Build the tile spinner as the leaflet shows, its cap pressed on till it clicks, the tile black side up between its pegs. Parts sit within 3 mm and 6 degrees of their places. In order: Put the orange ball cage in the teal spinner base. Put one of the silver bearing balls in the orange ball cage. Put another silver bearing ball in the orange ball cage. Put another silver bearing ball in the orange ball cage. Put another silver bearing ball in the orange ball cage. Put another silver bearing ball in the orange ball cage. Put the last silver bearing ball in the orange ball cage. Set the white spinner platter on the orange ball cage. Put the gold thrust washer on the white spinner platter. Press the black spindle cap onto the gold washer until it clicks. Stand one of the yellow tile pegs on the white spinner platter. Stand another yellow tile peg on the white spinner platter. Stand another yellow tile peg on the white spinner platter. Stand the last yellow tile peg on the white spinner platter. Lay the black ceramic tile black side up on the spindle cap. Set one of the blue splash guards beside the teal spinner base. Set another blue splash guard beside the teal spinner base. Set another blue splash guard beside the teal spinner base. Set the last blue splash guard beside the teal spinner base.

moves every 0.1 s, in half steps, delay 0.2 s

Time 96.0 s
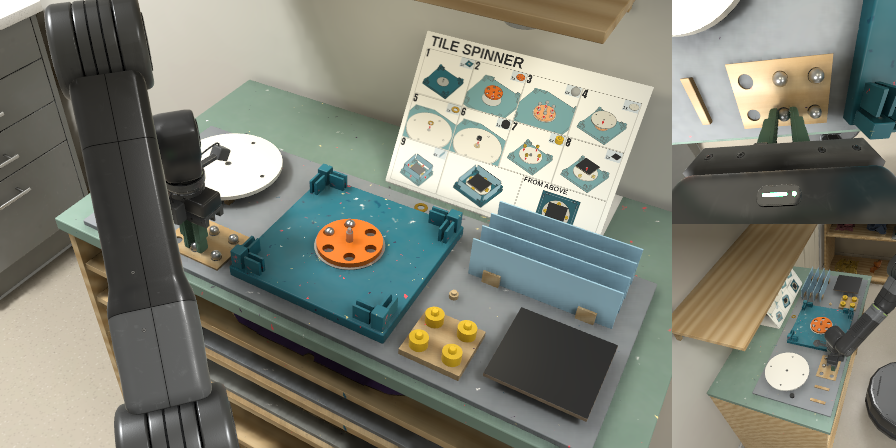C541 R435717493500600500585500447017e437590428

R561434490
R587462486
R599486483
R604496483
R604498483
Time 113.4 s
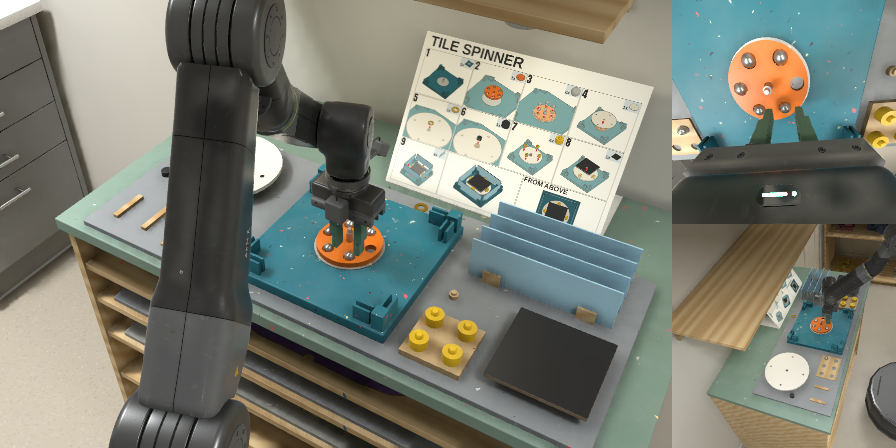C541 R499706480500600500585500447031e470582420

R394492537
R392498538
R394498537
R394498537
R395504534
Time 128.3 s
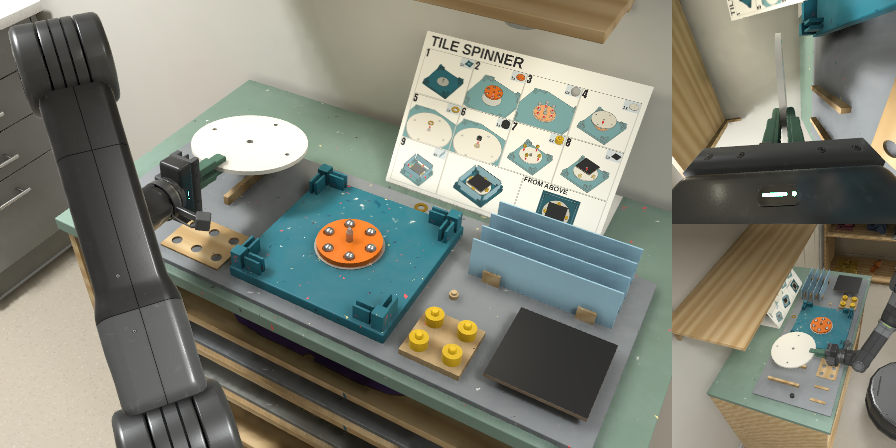C541 R451692514551511585495599491008e427596432

R577498418
R577498418
R576498420
R576498420
R577498418
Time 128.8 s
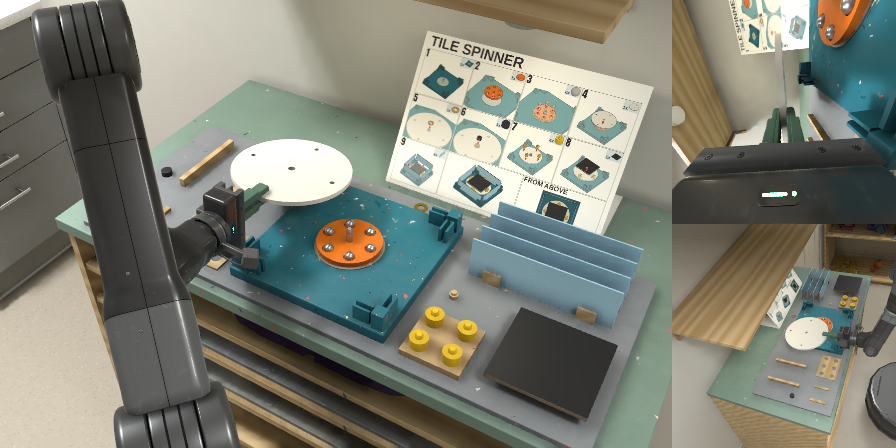C541 R471692493551511585495599491008e435592431

R576502420
R566520431
R550540447504502500500
R528542469
R512534488
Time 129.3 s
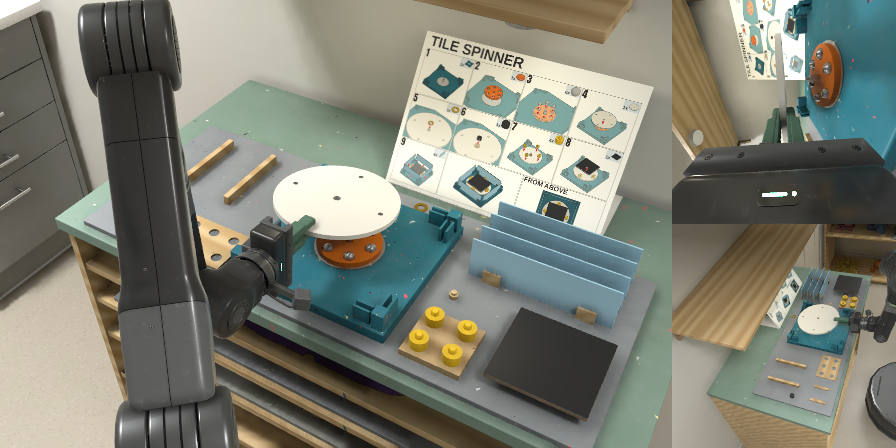C541 R490695474552510585494599491008e445600440

R502518496
hold
hold
hold
R501502497
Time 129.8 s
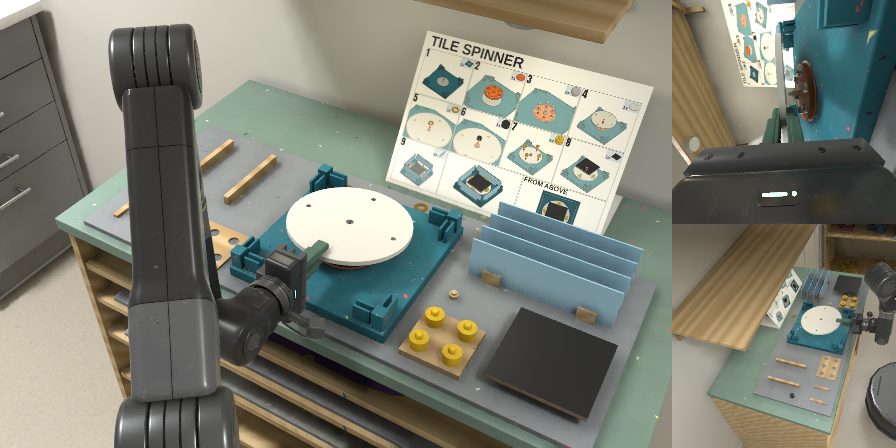C541 R492702471552510585494600492008e446607446

R501508497
R501510497
R502508499
R502506499
R502506499
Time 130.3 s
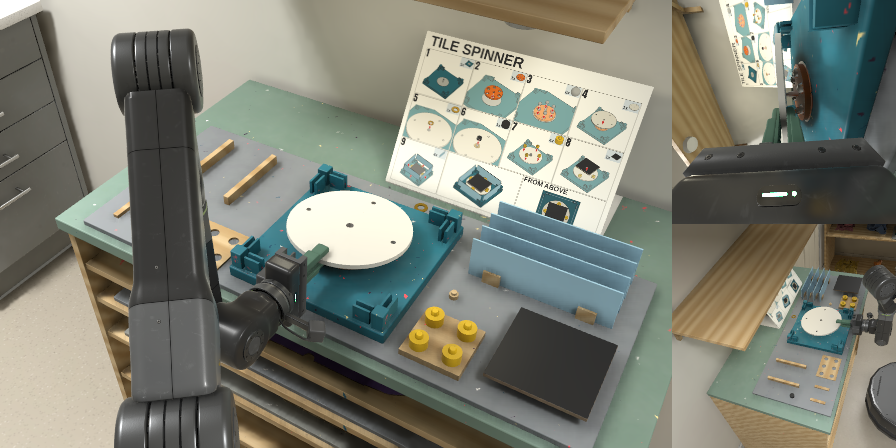C541 R492704471552510585494599492008e445610448

R501504497
R500502496
R497500495
R497500495
R499500494
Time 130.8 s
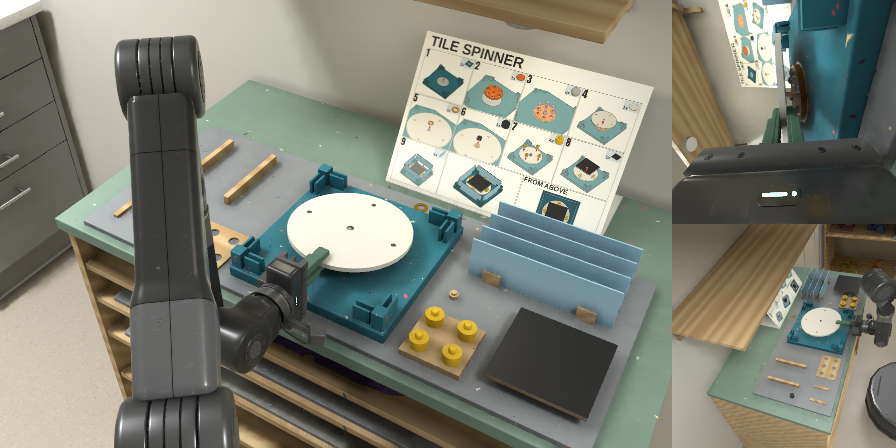C541 R492705471552509585495600493008e445613450

hold
R500502496504500495500
R501506497508500493500
R501506497507500496500
hold
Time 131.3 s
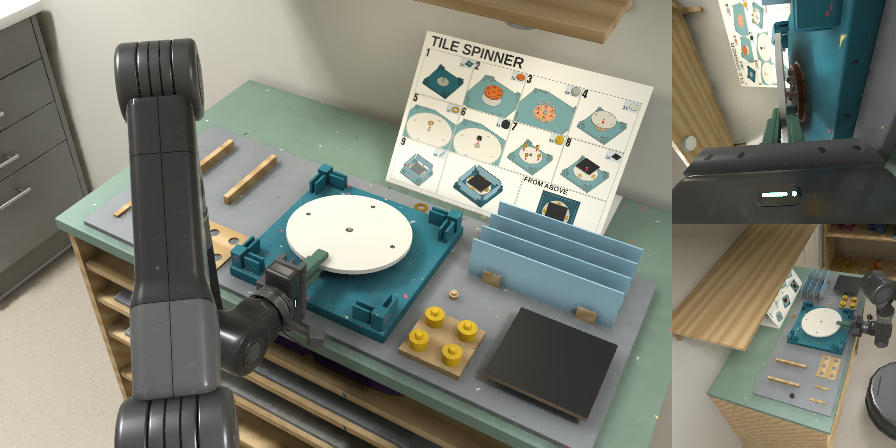C541 R492707471552507585496600494008e444616452

hold
hold
R501498497
R502500499500500500527
hold
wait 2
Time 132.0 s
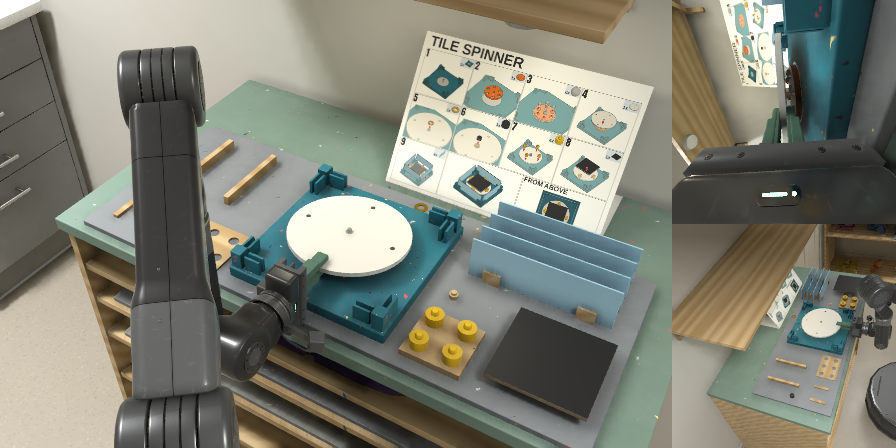C541 R492708471552507585496600494008e445617453

hold
hold
R500498496
R495498487
R490498478
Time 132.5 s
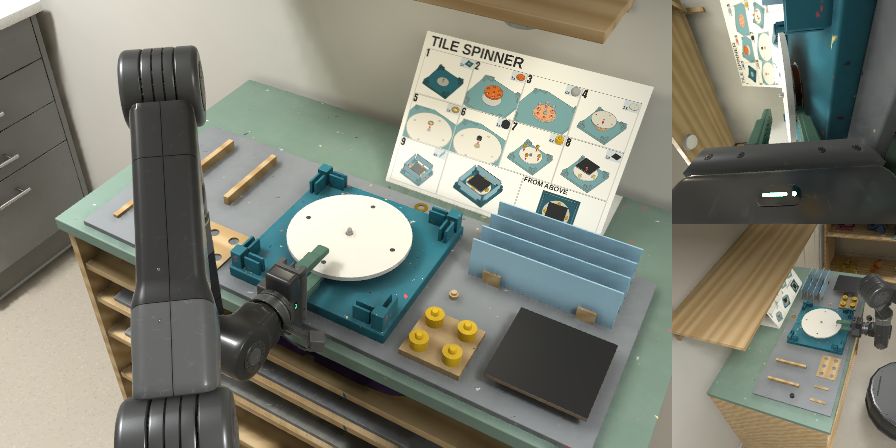C541 R492707471552506585496600495035e445617453

R483500471
R480500465
R482500469
R490498478
R496498489
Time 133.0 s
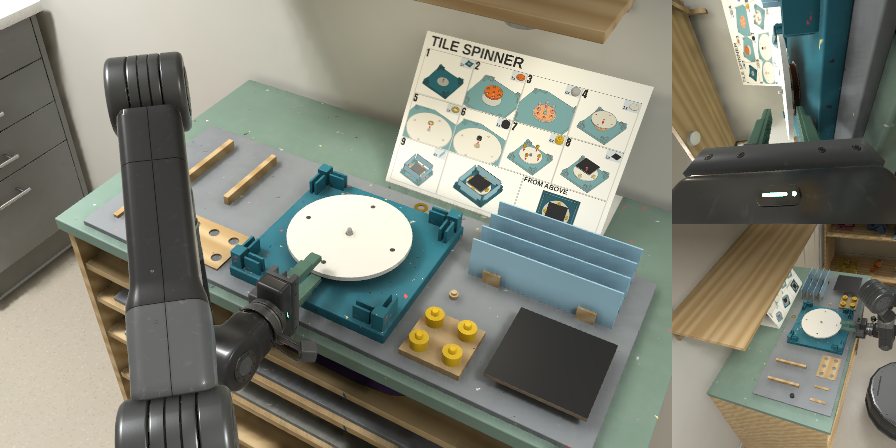C541 R488708465552507585496600494035e437621454

hold
hold
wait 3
R502502499
hold
hold
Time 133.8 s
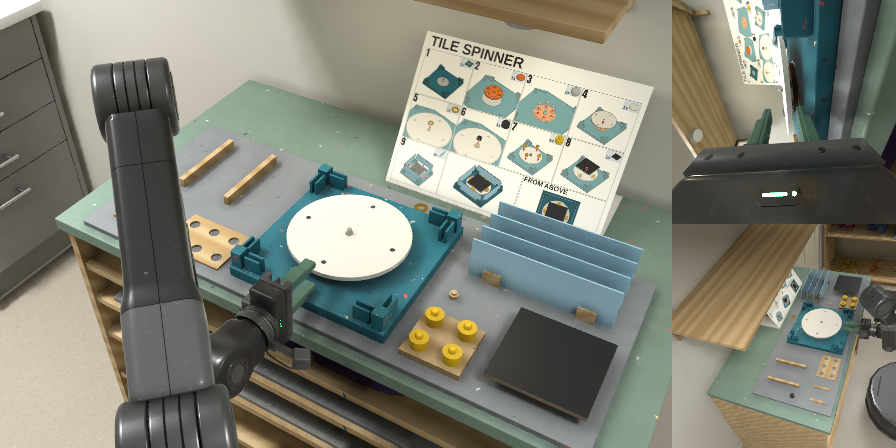C541 R487707463552506585496600495035e435622454

hold
R501480497
R501456497
R504428500
R509408507498498501500
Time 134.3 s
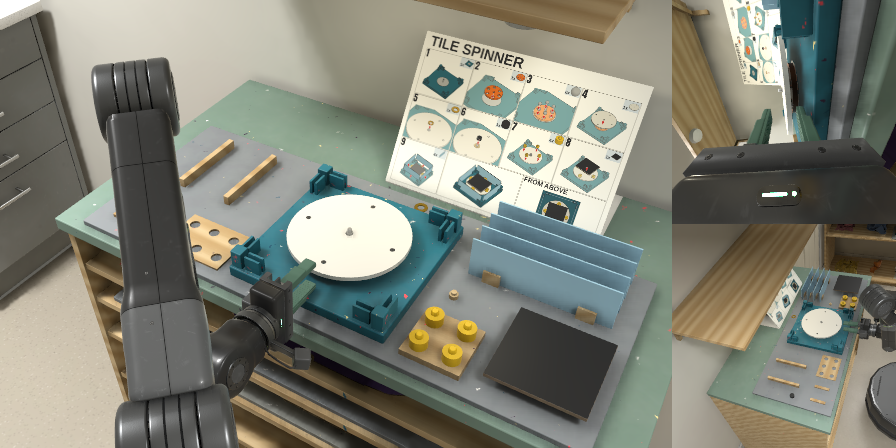C541 R487705463552506585496600495035e436616451

R523408524491492501500
R536418542485486502505
R542424552482484501500
R541424555482482501500
R541424555482482501500
